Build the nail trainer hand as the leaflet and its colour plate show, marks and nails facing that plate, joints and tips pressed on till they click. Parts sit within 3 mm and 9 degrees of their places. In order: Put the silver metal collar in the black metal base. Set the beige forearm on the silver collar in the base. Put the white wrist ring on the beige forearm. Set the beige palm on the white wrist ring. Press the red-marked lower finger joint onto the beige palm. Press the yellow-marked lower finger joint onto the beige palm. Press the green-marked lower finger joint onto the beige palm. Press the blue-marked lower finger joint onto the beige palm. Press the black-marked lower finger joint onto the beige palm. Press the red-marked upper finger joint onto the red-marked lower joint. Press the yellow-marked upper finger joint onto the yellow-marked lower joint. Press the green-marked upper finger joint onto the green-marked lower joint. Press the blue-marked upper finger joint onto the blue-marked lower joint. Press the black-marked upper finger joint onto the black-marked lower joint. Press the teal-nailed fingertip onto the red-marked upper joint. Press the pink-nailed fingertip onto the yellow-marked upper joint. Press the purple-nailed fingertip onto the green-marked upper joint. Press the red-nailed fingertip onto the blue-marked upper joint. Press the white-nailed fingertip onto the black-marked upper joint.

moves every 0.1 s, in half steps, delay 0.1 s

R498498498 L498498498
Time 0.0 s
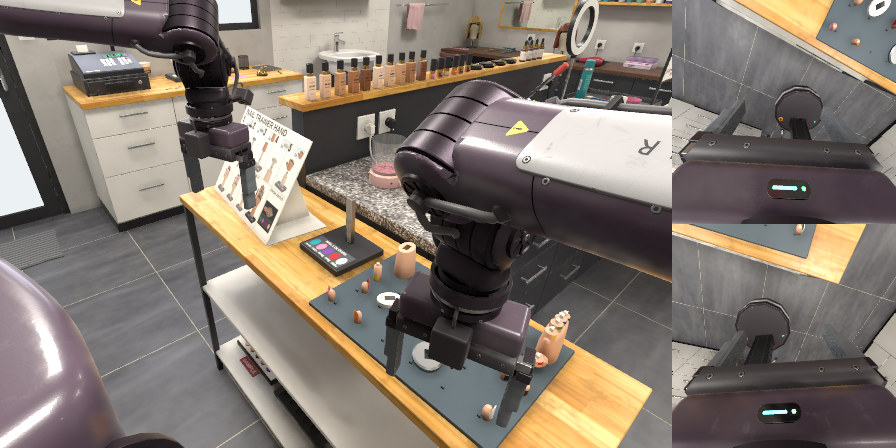C530 R533594327500600500586500449110e553511256 L455578411500600500586500449110e389500371

R498494498 L498496498
R498486498e499486504 L498486498e505488503
R498472498e501470506 L498472498e505472503
R498460498e501460506 L498458498e507460503
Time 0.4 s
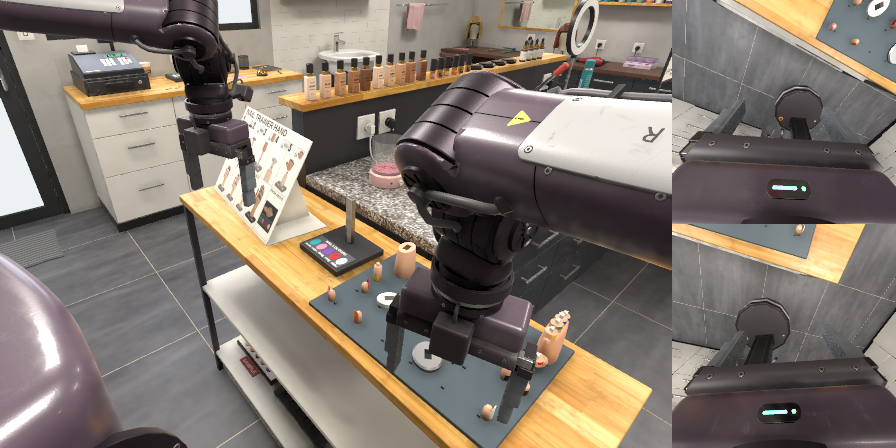C530 R533591327500600500586500449110e553507256 L455574411500600500586500449110e389497371

R497450496e498456502 L497450496e506458501
R498448498e496454503 L499448496e508456498
R498454498e499456504 L500454498e508458500
R500456498e499456504 L498456498e506460501
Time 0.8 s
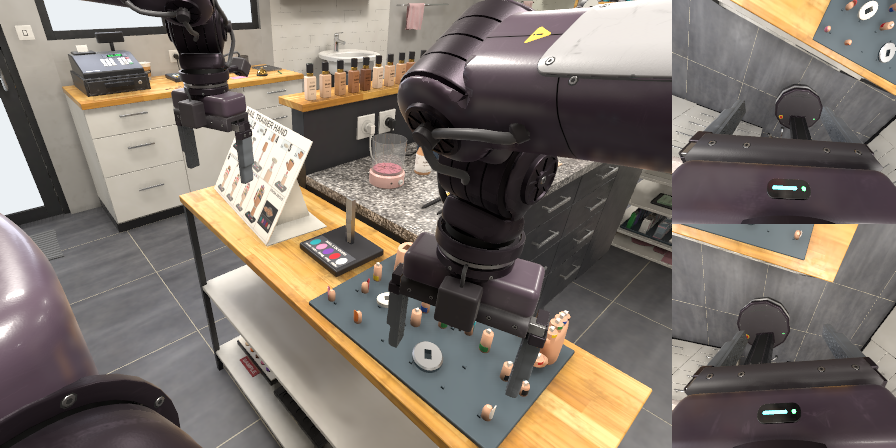C530 R532580327500600500586500449110e552498256 L455564411500600500586500449110e390487371

R500456498e499458504 L498458498e506460501
R498458498e499458506 L498458498e506460501
R498460498e501458506 L498460498e505462503
R498458498e499458506 L498458498e505462503
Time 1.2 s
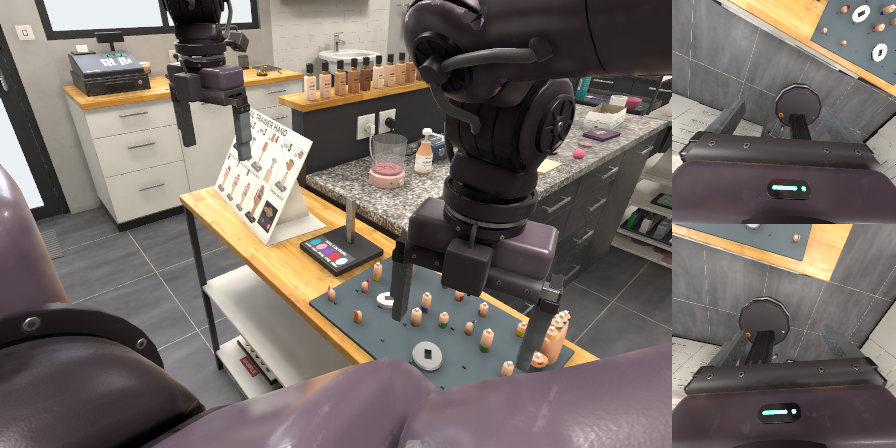C530 R533571327500600500586500449110e552489256 L455554411500600500586500449110e390478371

R498458498e499458506 L497460496e504462501
R498460498e501460506 L497462496e505462503
R498460498e501460506 L498460498e505462503
R498464498e501460506 L498464498e505462503
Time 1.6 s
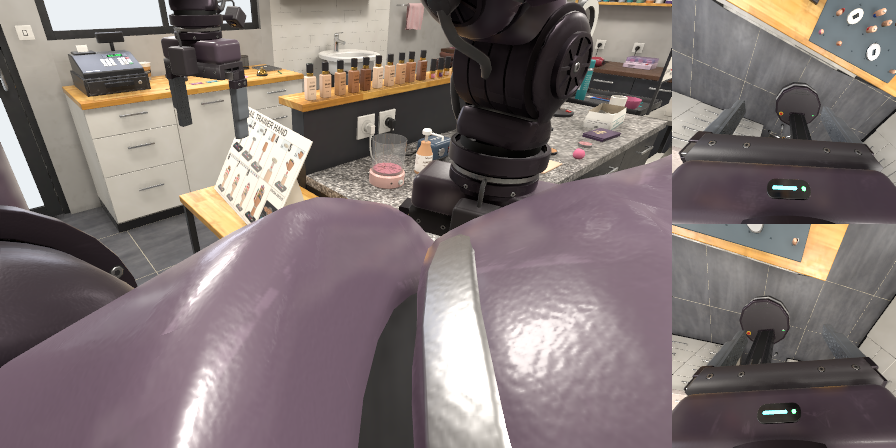C530 R533562327500600500586500449110e552480256 L455546411500600500586500449110e390469371

R498476498e502466508 L498476498e505468505
R498490498 L498490498
hold
R500498498 L498498498
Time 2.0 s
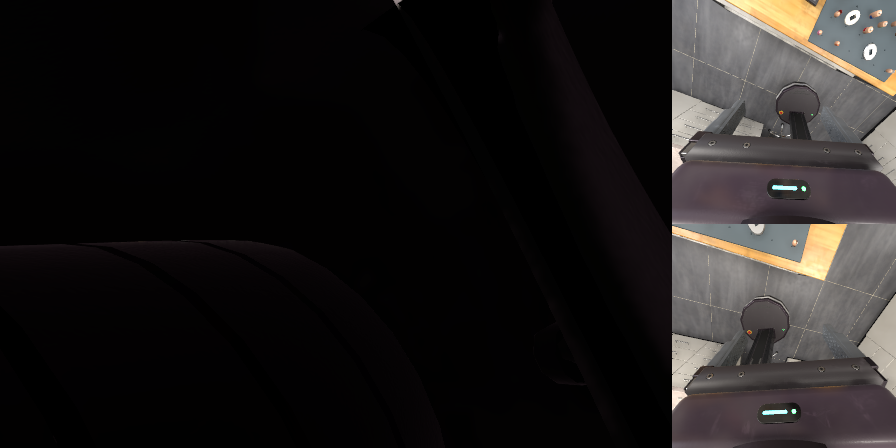C530 R532559327500600500586500449110e553476256 L455543411500600500586500449110e389465372

hold
hold
hold
B503503499
B507510496
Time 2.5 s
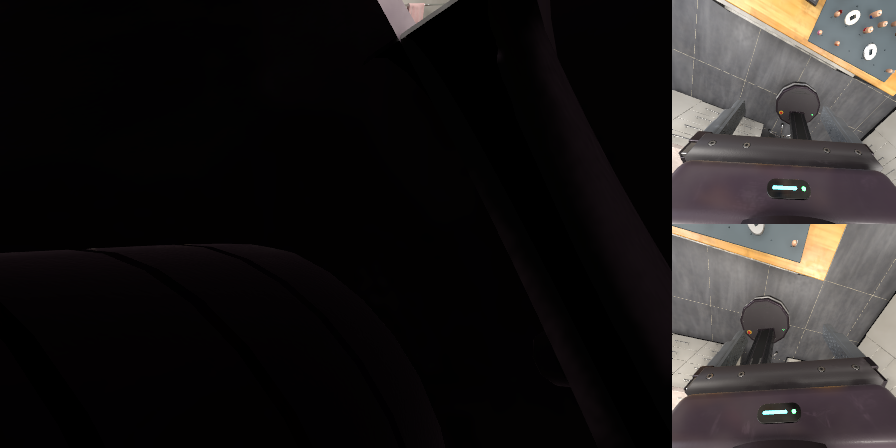C530 R533559327500600500586500449110e552476256 L455543411500600500586500449110e389465372

B513517493
B519524490
B525531487
B529537485
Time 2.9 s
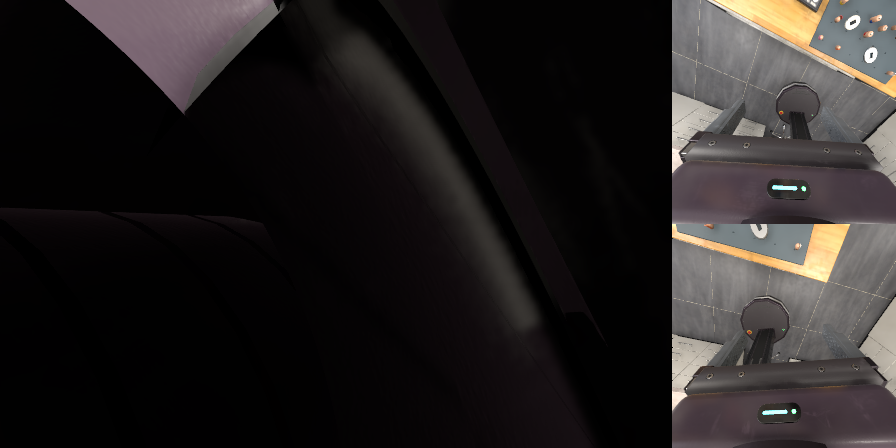C530 R530559334500600500585500447110e547475266 L455542420500600500585500447110e388465385

B533541483
B536545481
B540549479
B542552478
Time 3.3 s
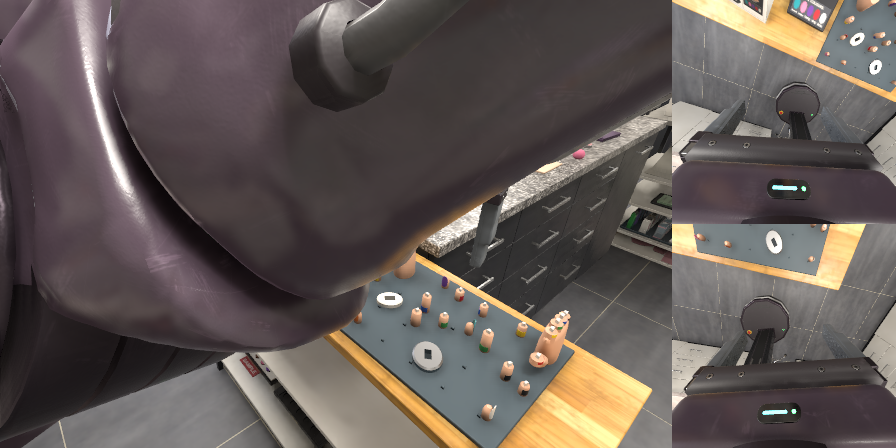C530 R525559352500600500582500442110e538476282 L454543441500600500582500442110e386465412

B542552478
B542553478
B542553478
B542551478
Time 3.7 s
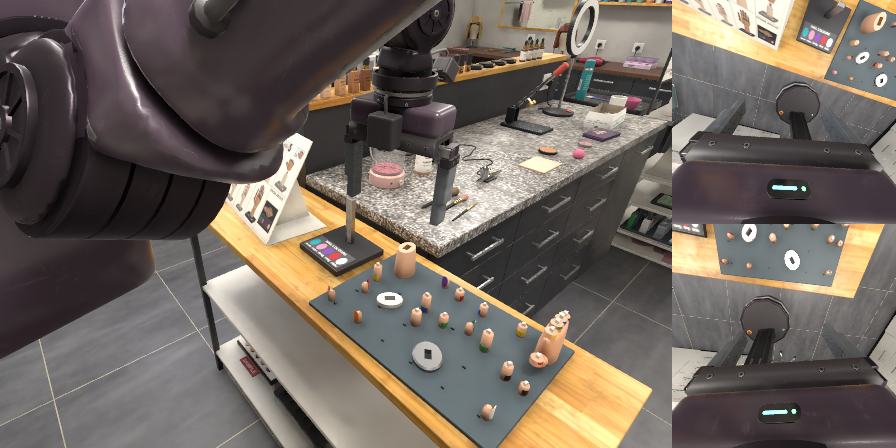C530 R520559374500600500578500437110e528476303 L455543468500600500578500437110e385465443

B539548479
B536545481
B532540483
B528535485
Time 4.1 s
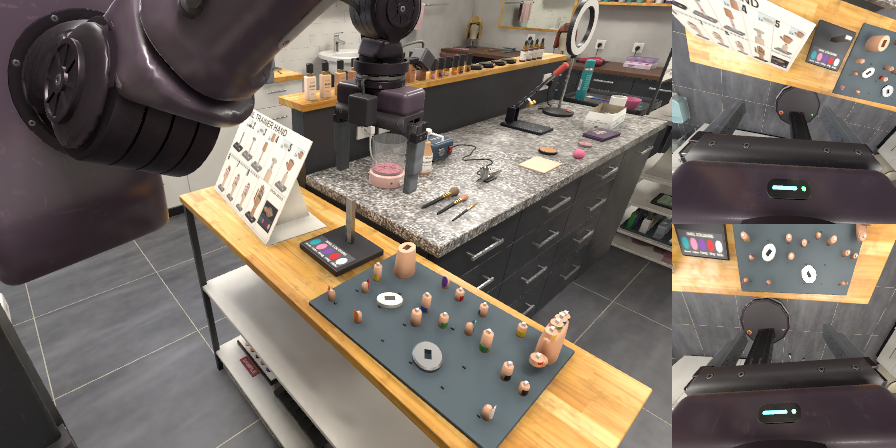C530 R516559394500600500574500432110e520476322 L458543492500600500574500432110e386465470

B523529488
B518523491
B513516493
B507509496
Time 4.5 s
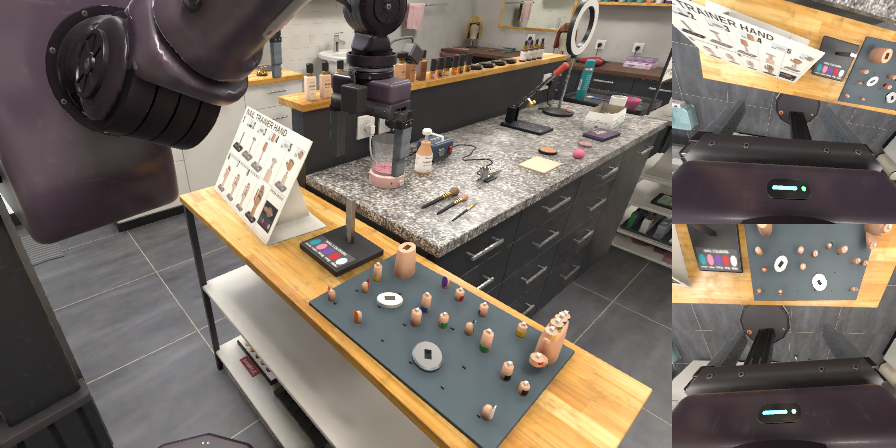C530 R515559406500600500571500430110e517476332 L460543506500600500571500430110e387465484

hold
hold
hold
hold
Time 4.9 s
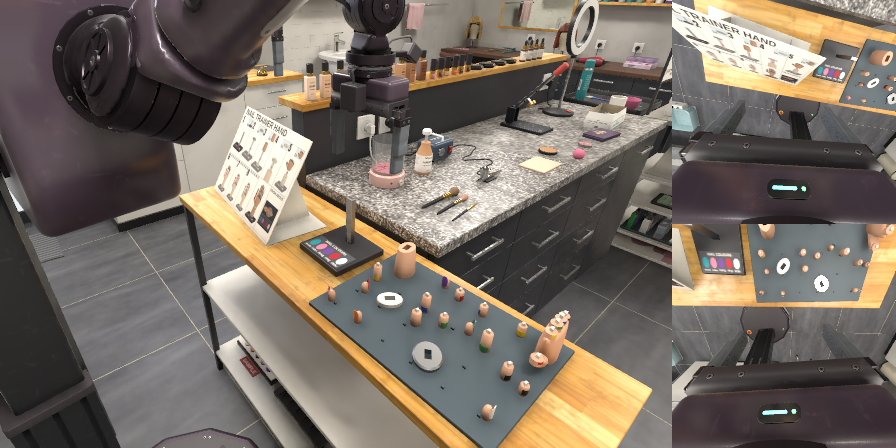C530 R515559406500600500571500429110e517476332 L460542506500600500571500429110e387465485

hold
hold
hold
hold
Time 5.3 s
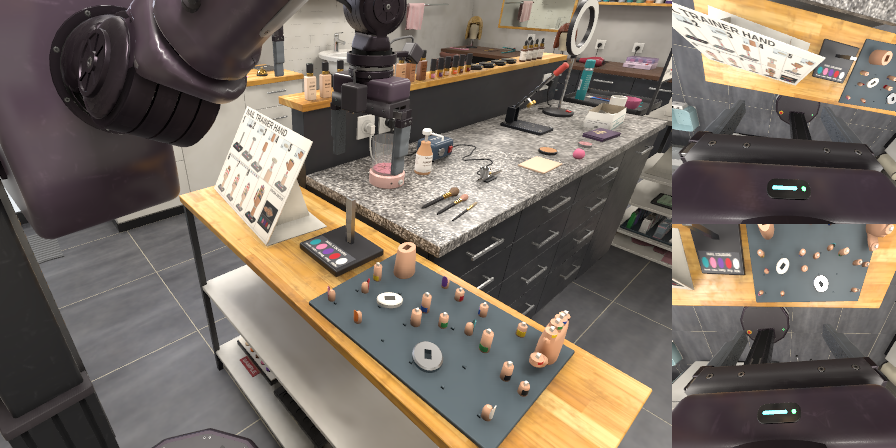C530 R515559407500600500571500429110e517476333 L461543507500600500571500429110e387465485

hold
hold
L470500492
L442500488
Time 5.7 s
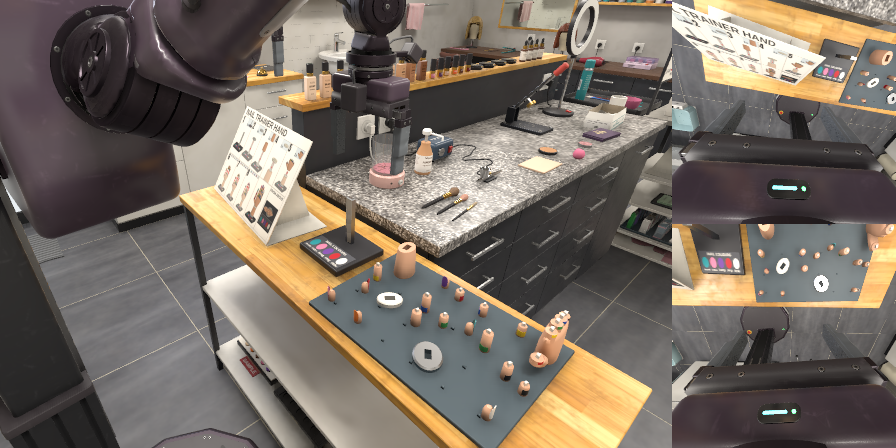C530 R515559406500600500571500429110e517476332 L460543506500600500571500429110e385465485

L429498484
L431498484
L446498487
L463500489e473500497
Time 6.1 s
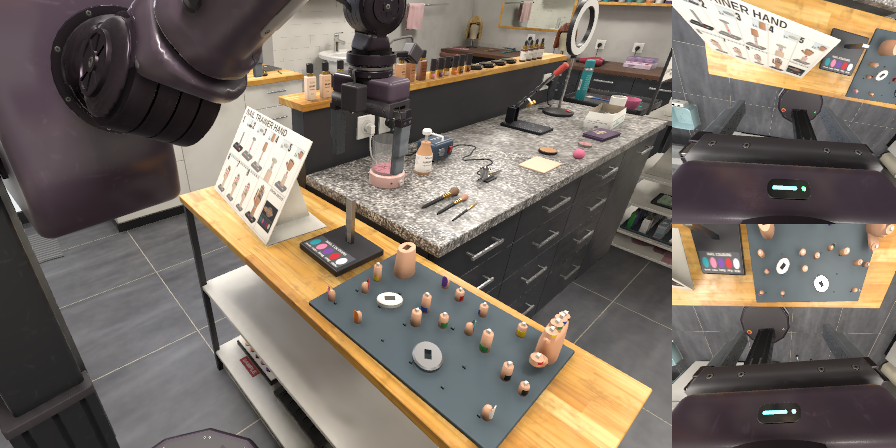C530 R515559407500600500571500429110e517476332 L446543503500600500571500429110e371467486

L482500493
hold
hold
hold
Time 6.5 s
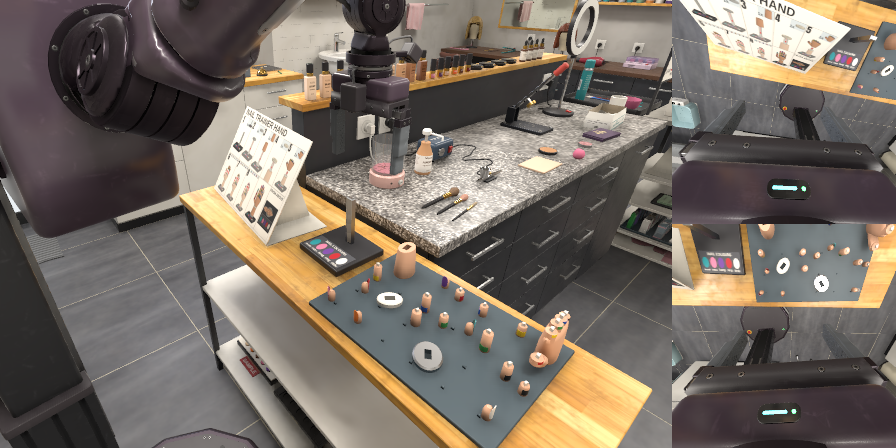C530 R515559407500600500571500429110e517475333 L443543502500600500571500429110e369467486

hold
hold
L495498497
L495498497
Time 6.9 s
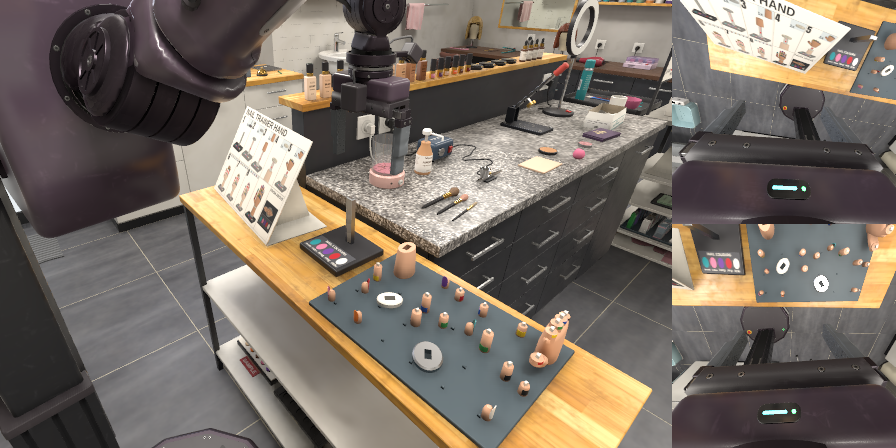C530 R515559407500600500571500429110e517475333 L442543502500600500571500429110e369467486

L495498497
hold
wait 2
R500498498
R503498495
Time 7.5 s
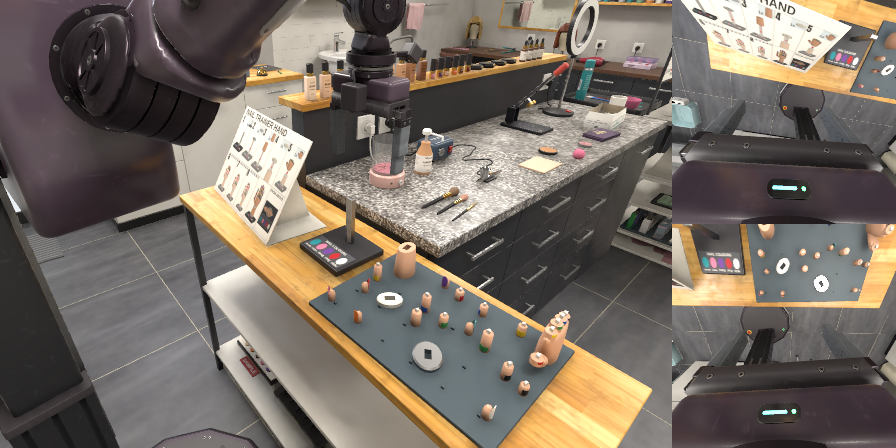C530 R515559407500600500571500429110e517475333 L442542502500600500571500429110e368467486

R509498492
R514498489502498498500
R519496486504496497500e491498486
R525494483504496497500e488496482
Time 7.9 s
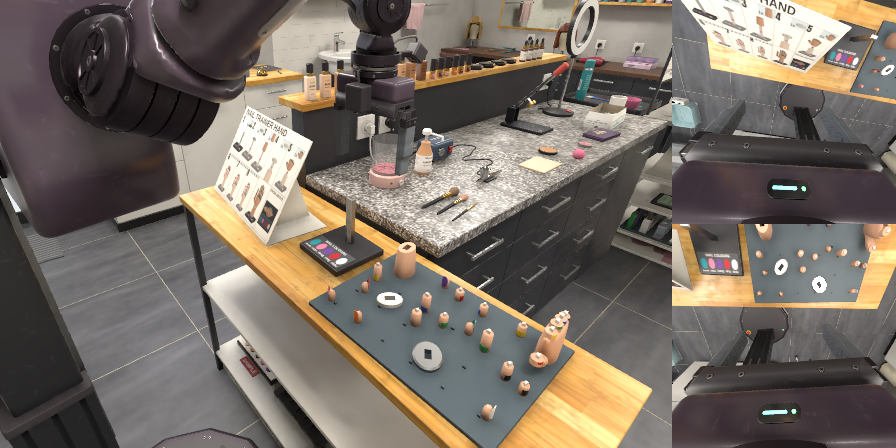C530 R518559405501600501572500430110e516476330 L442542502500600500571500429110e368467486

R530494477503496495500e492500479
R535496474503496495500e491504475
R537496472505494497500e488506472
R538498468505494497500e487508468
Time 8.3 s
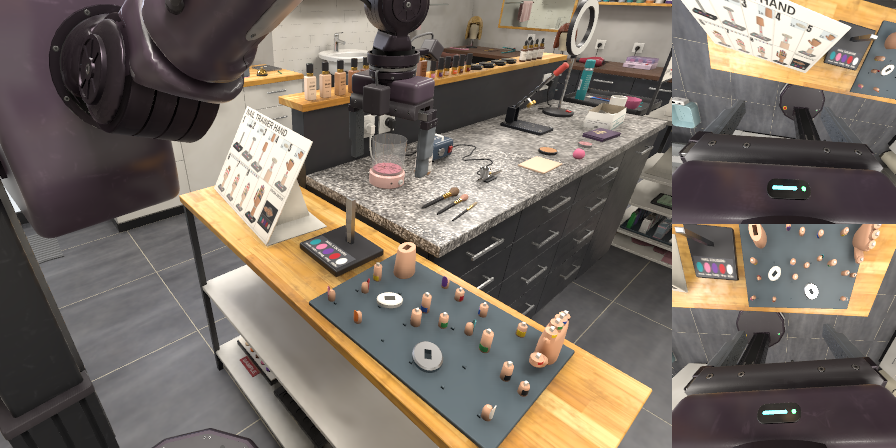C530 R525558400503600504574500433110e513477323 L442543502500600500571500429110e368467486

R539500463505492495500e487510466
R539502461505490495500e489514466
R537504460505488497500e488516464 L498498498
R534508458505486497500e488520464
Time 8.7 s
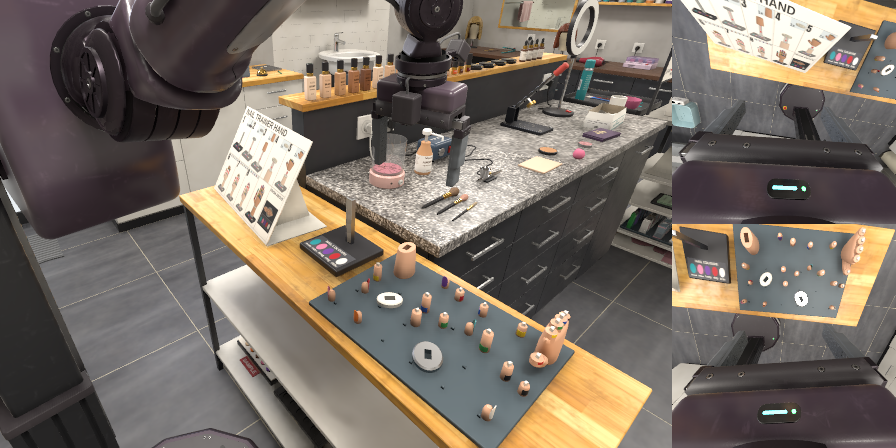C530 R534558392505599509579501438110e510481314 L442542502500600500571500429110e368467486

R532514459505484497500e488526464
R528518459506482499500e489530466
R523524463508480498500e491536467
R518530468508478498500
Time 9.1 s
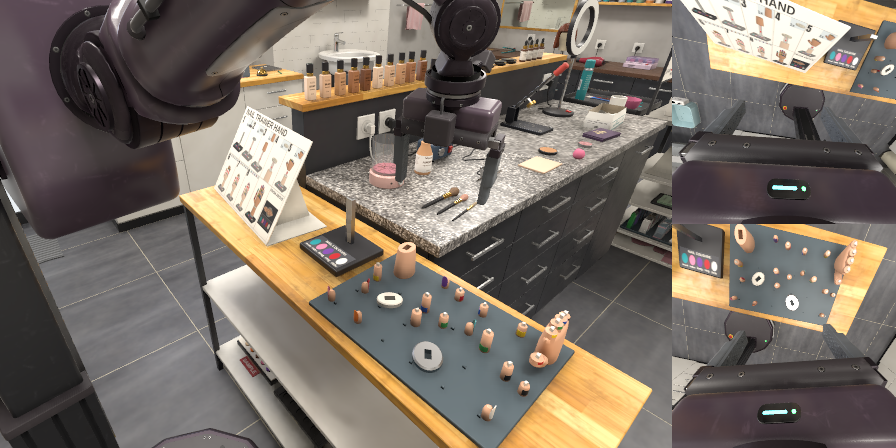C530 R542562384505599514586503449110e508489305 L442542502500600500571500429110e368467486

R513534473508474498500e497542474
R506540478506470501500e502546479
R501544485506468501500e507550484
R496548493508466498500e508554488
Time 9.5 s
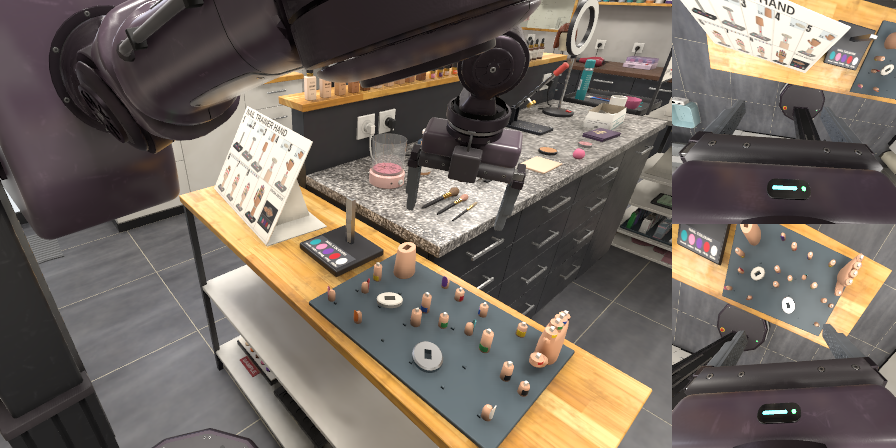C530 R545571379501598521595506469110e507499299 L442542502500600500571500429110e368467486

R492550502507462496500e511556494
R486550509505458497500e516554499
R483548516505454497500e522556508
R480548523505452497500e525552513
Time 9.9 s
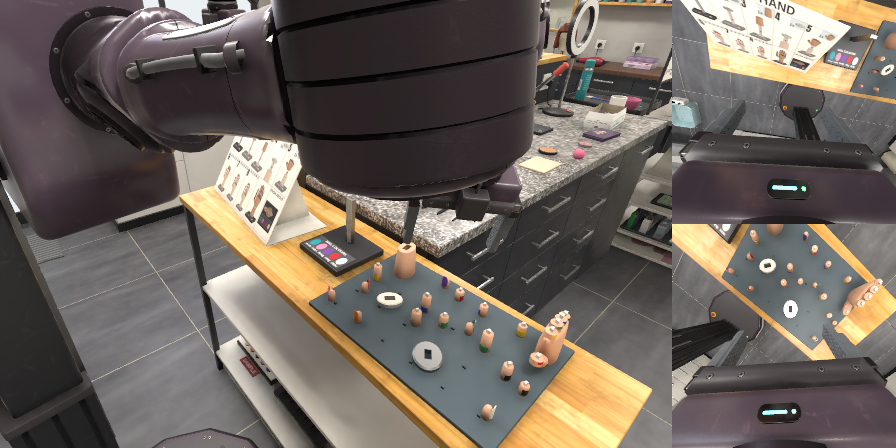C530 R543582380495596526600505499110e510510298 L442542502500600500571500429110e368467486

R479546527505452495500e526544517
R479544527505450493500e527538521
R479540529504448491500e526534525
R479536527502448491500e526532527
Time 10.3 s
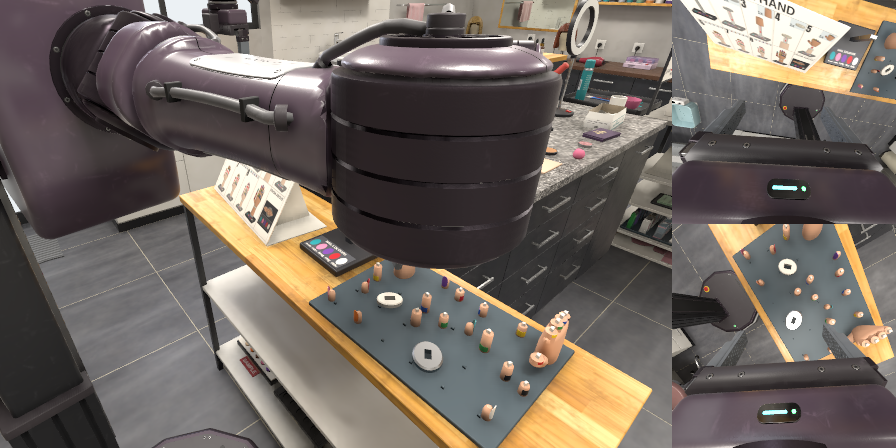C530 R540592386489596526593501537110e515518303 L442542502500600500571500429110e368467486

R481532524500448490500e527524533 Le504500501
R485530524500448490500e527518533
R489528525499444486500e531510539
R489524517497450486500e528502535
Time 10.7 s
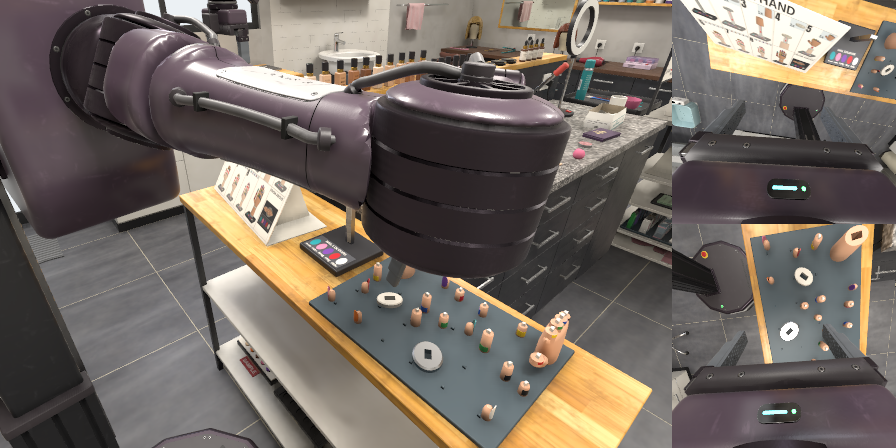C530 R537600391486597522571494571110e520522309 L442542502500600500571500429110e368467486

R492520512496454489500e523498532
R497516507495454487500e523496532
R503512504493458487500e521492530
R506510501494462489500e518488529
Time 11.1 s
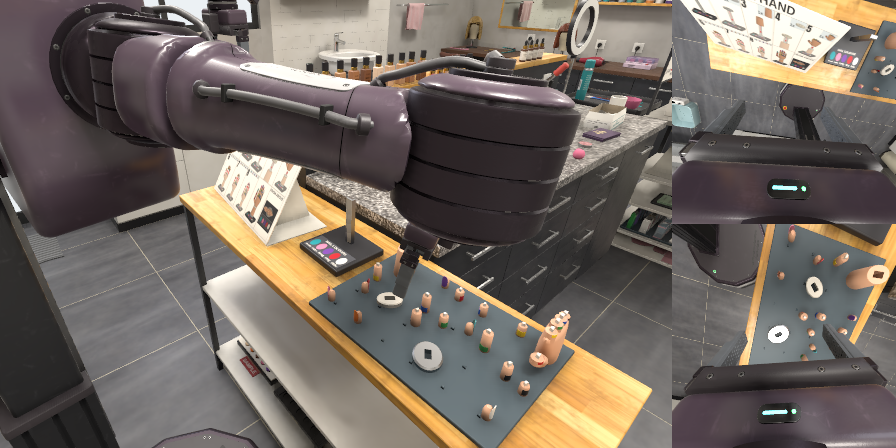C530 R536604394489598514541492591110e524521316 L442542502500600500571500429110e368467486

R508508498494464489500e516488525
R509506496494468489500e511486524
R509504496492472491500e512486526
R509502494492476491500e511486522
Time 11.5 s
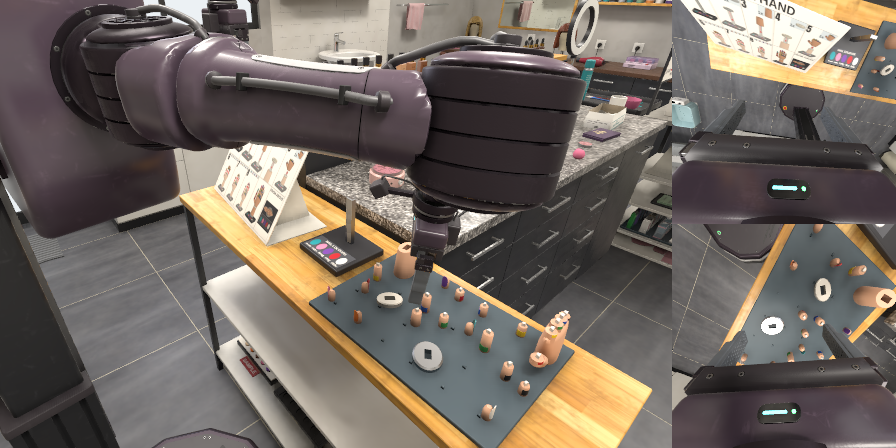C530 R539606393494600506515495599110e527517321 L442542502500600500571500429110e368467486

R509500494494480491500e507488515
R507498494497482495500e505488513
R505498495495486497500
R505498495497492496500
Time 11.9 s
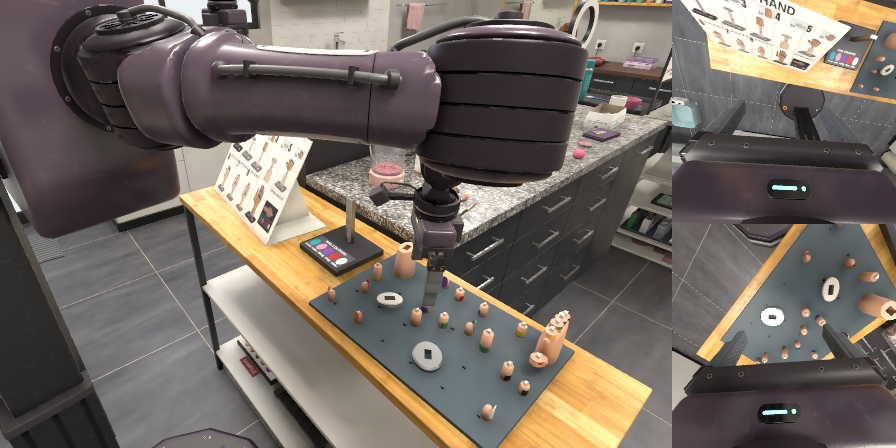C530 R541607392498600501499499600110e528515323 L442542502500600500571500429110e368467486

R504500497497496496500
R500500498500498498500
hold
R496498499500500500500
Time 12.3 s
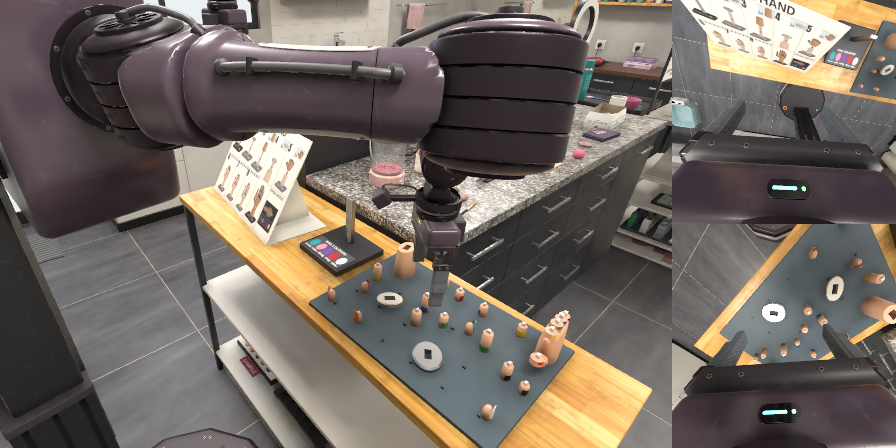C530 R542607392500600500496500600110e528515323 L442542502500600500571500429110e368467486

hold
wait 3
R496496499
hold
hold
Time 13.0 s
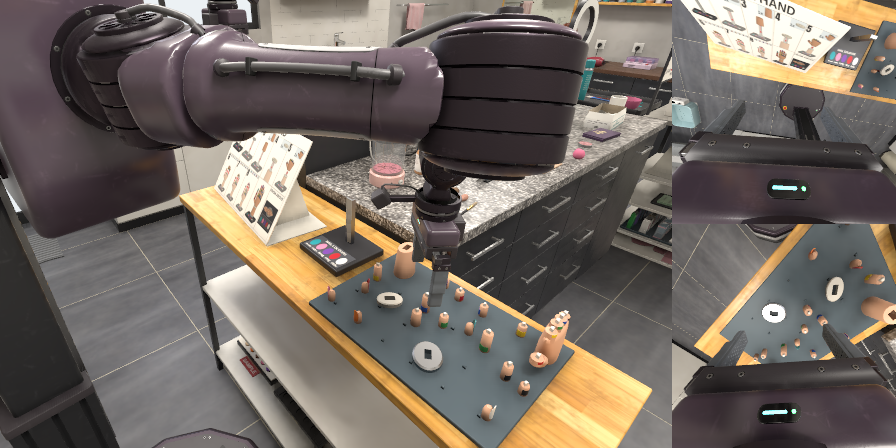C530 R541607392500600500496500600110e528515323 L442542502500600500571500429110e368467486

hold
R505500493501506484472
R513510485500514463500
R519546474496522444500
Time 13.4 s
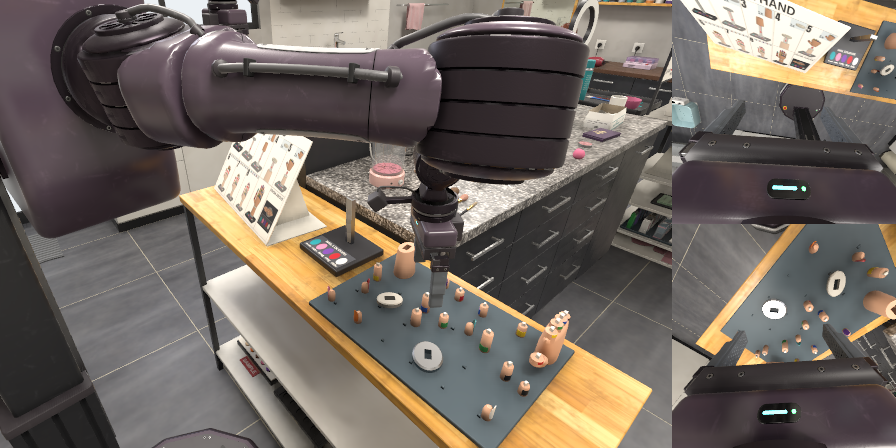C530 R543608390513599500501500600110e527516321 L442542502500600500571500429110e368467486

R524578468494526432500e518518549
R517582474496520442500e526522568
R511570483498514460500e522534565
R504554491497508478500e511540545
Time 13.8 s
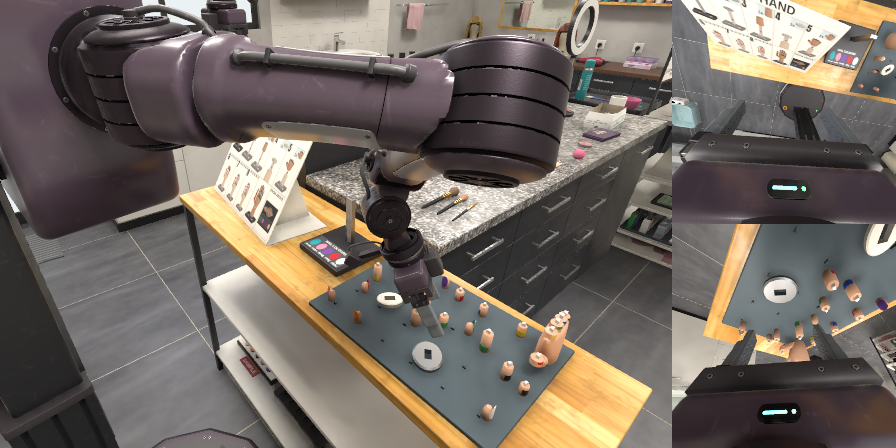C530 R548624385551586491517500598082e531521332 L442542502500600500571500429110e368467486

R499536496
R497518495500500498500
R497504496
hold
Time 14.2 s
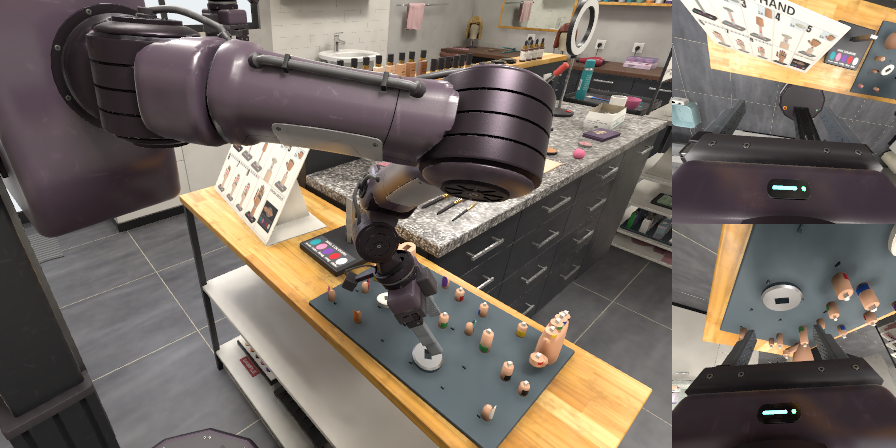C530 R548629384554584490519500598082e532525335 L442542502500600500571500429110e368467486

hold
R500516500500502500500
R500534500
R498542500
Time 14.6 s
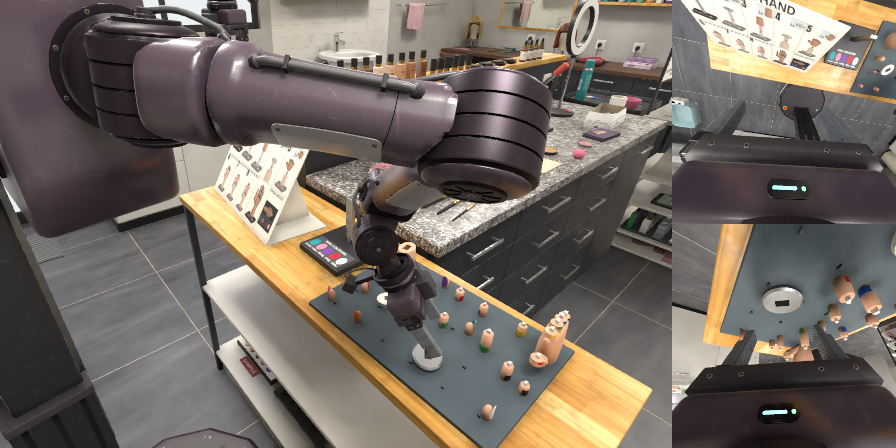C530 R548633384554584489520500598082e532527336 L442542502500600500571500429110e368467486

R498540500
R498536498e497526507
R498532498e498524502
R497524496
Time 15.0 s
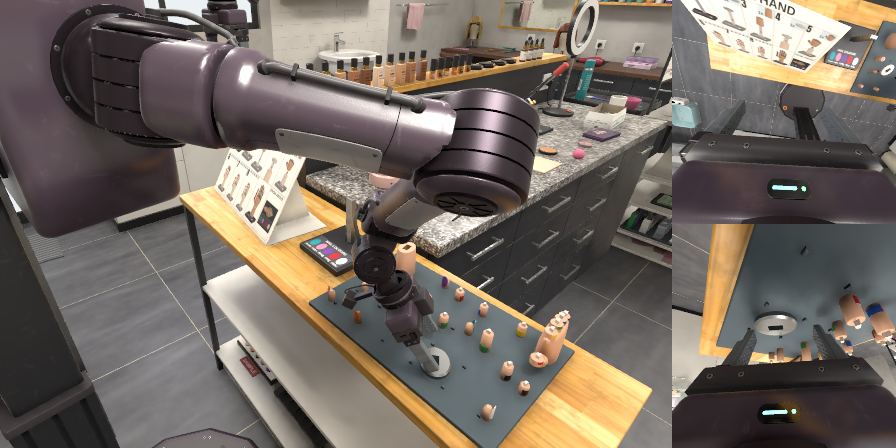C530 R548642384554584489520500598082e532532338 L442542502500600500571500429110e368467486

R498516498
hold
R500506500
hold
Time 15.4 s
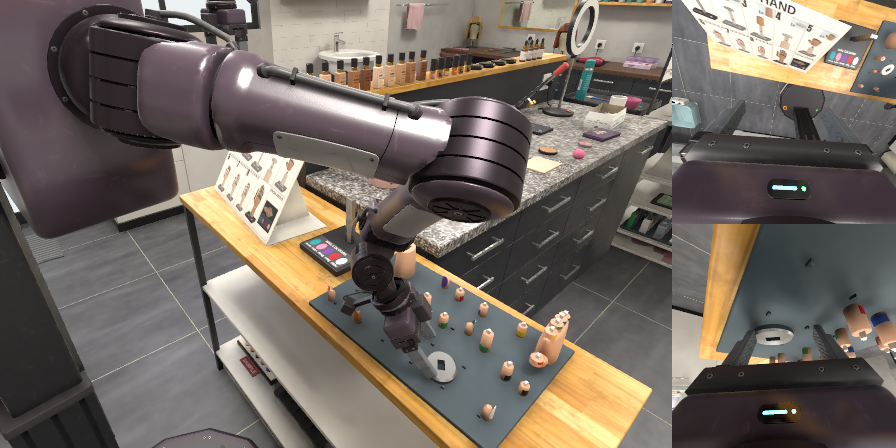C530 R548644384554583489519501598082e532533339 L442542502500600500571500429110e368467486

hold
R500480500
R500456500
R500444500
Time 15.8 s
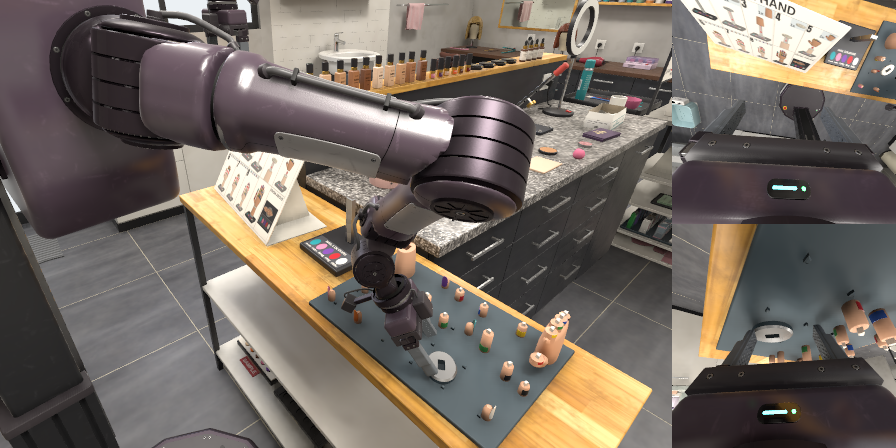C530 R548639384554584489519500598082e532531337 L442543502500600500571500429110e368467486

R498444500
R498456498
R498470498
R500484500
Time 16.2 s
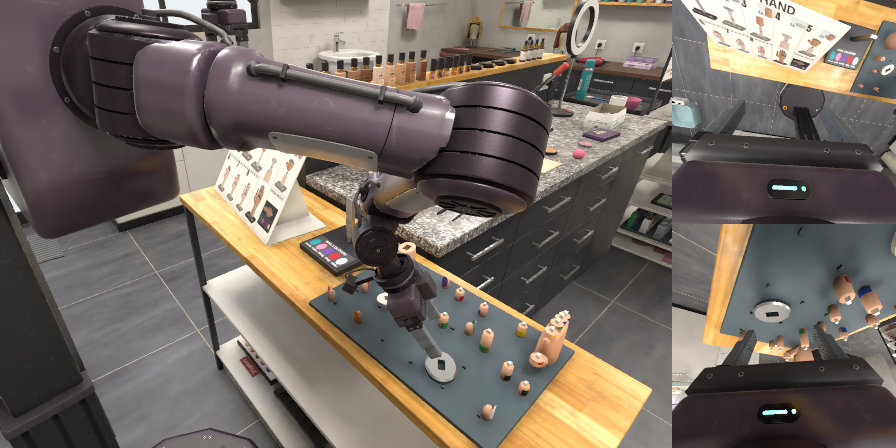C530 R548630384554584490519500598082e531527333 L442542502500600500571500429110e368467486

R500494500
hold
hold
R501500494500526500488
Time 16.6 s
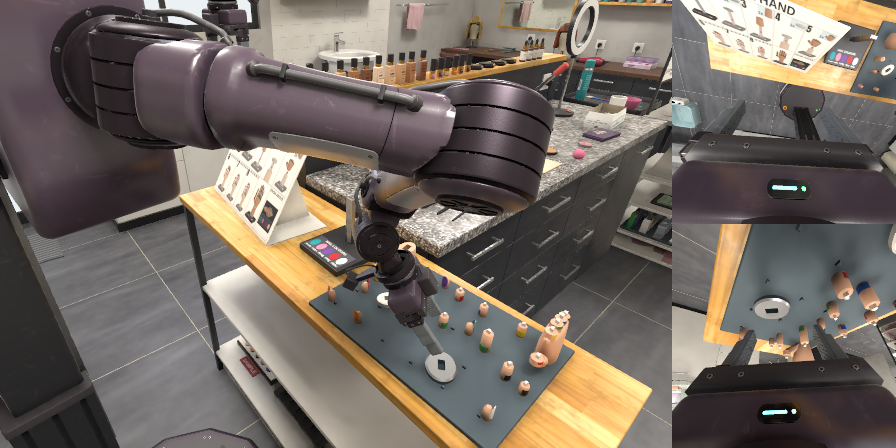C530 R548629384554584489519500598082e531527333 L442542502500600500571500429110e368467486

R503500487500552500500e515508564
R503500487500572502500e515490593
R505498485500586500500e513474601
R507496482498594498500e506472597
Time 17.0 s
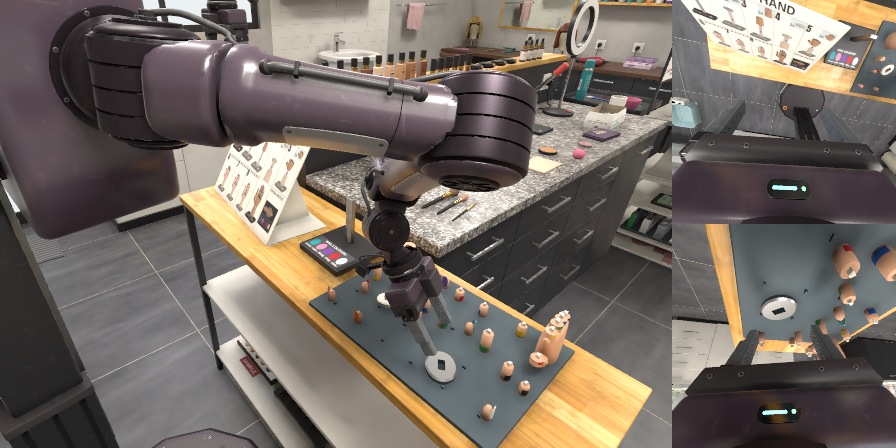C530 R549630381541584465565500576070e534526350 L442542502500600500571500429110e368467486

R504496481498594500500e500480578
R501496484500592500500e497486556
R499496486500586500500e497496546
R502496489500576500500e498500537
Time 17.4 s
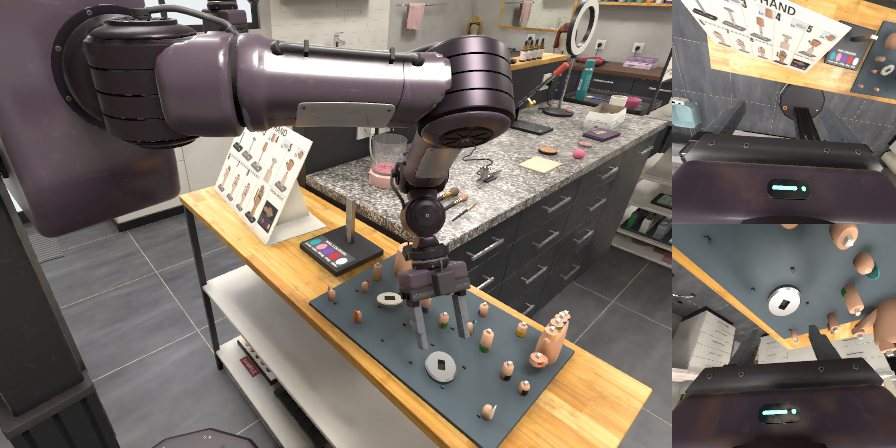C530 R550630378509584447599500517070e534522362 L442542502500600500571500429110e368467486

R500498492500562500500e498502529
R499500496500544500500e497502523
R497500496500530500500
R498498498500516500500
